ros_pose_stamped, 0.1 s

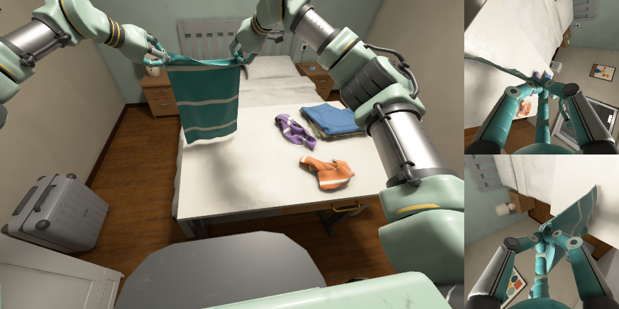R 760 -126 1255, 68 26 -68, -70 48 -52, 0, tips 0 -6 146, 9 7 147, -6 2 146. L 760 123 1256, 58 -57 -58, 71 0 71, 0, tips 0 6 147, -2 -7 143, -9 -2 147. Base. Head -8 48. Camera 107 -11 1473, 66 -9 -75, -14 -99 0
right_pose: {position: {x: 0.7601, y: -0.1258, z: 1.2554}, orientation: {x: -0.502, y: 0.768, z: -0.088, w: 0.389}}
right_gripper: {position: 0.0000}
right_thumb: {thumb_x: 0.0000, thumb_y: -0.0063, thumb_z: 0.1464}
right_index: {index_x: 0.0091, index_y: 0.0074, index_z: 0.1466}
right_middle: {middle_x: -0.0057, middle_y: 0.0017, middle_z: 0.1457}
left_pose: {position: {x: 0.7596, y: 0.1232, z: 1.2560}, orientation: {x: 0.705, y: 0.541, z: 0.062, w: 0.454}}
left_gripper: {position: 0.0000}
left_thumb: {thumb_x: 0.0000, thumb_y: 0.0065, thumb_z: 0.1474}
left_index: {index_x: -0.0023, index_y: -0.0069, index_z: 0.1430}
left_middle: {middle_x: -0.0085, middle_y: -0.0016, middle_z: 0.1470}
base: {forward: 0.0000, left: 0.0000, turn_left: 0.000}
head: {pan: -0.141, tilt: 0.836}

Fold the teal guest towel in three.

right_pose: {position: {x: 0.7598, y: -0.1263, z: 1.2330}, orientation: {x: -0.502, y: 0.768, z: -0.088, w: 0.389}}
right_gripper: {position: 0.0366}
right_thumb: {thumb_x: 0.0000, thumb_y: 0.0206, thumb_z: 0.1267}
right_index: {index_x: -0.0247, index_y: -0.0141, index_z: 0.1160}
right_middle: {middle_x: 0.0267, middle_y: -0.0153, middle_z: 0.1154}
left_pose: {position: {x: 0.7598, y: 0.1240, z: 1.2337}, orientation: {x: 0.705, y: 0.541, z: 0.063, w: 0.454}}
left_gripper: {position: 0.0401}
left_thumb: {thumb_x: 0.0000, thumb_y: -0.0237, thumb_z: 0.1254}
left_index: {index_x: -0.0257, index_y: 0.0144, index_z: 0.1174}
left_middle: {middle_x: 0.0266, middle_y: 0.0157, middle_z: 0.1152}
head: {pan: -0.142, tilt: 0.836}
